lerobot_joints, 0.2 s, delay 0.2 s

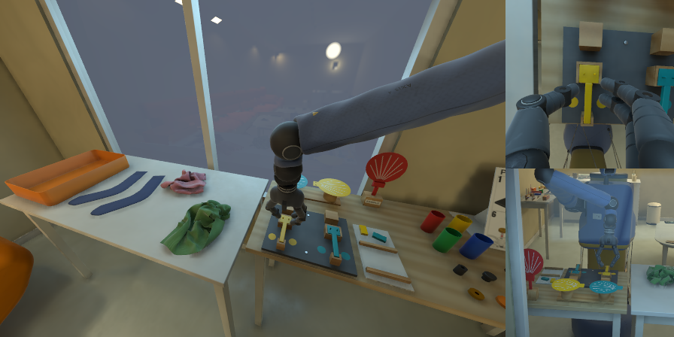R joints 120 11 -110 123 -70 3 -72, 625 70 95, 28 -2 -96, 2 -100 3, 35, tips 0 -30 176, 15 28 178, -15 28 178. Torso joints 518. Camera 141 28 579, 81 30 -50, 34 -94 0
{"j1.pos": 120.1, "j2.pos": 11.3, "j3.pos": -109.8, "j4.pos": 122.5, "j5.pos": -69.9, "j6.pos": 2.9, "j7.pos": -72.3, "grip.pos": 23, "thumb_x.pos": 0.0, "thumb_y.pos": -29.8, "thumb_z.pos": 176.2, "index_x.pos": 15.2, "index_y.pos": 28.1, "index_z.pos": 177.9, "middle_x.pos": -15.2, "middle_y.pos": 28.0, "middle_z.pos": 177.9, "t1.pos": 518.0}

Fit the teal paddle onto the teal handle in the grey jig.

{"j1.pos": 121.6, "j2.pos": 8.6, "j3.pos": -112.9, "j4.pos": 118.9, "j5.pos": -71.1, "j6.pos": -4.8, "j7.pos": -63.4, "grip.pos": 74, "thumb_x.pos": 0.0, "thumb_y.pos": -71.3, "thumb_z.pos": 176.4, "index_x.pos": 15.2, "index_y.pos": 70.1, "index_z.pos": 178.2, "middle_x.pos": -15.2, "middle_y.pos": 70.1, "middle_z.pos": 178.1, "t1.pos": 517.9}
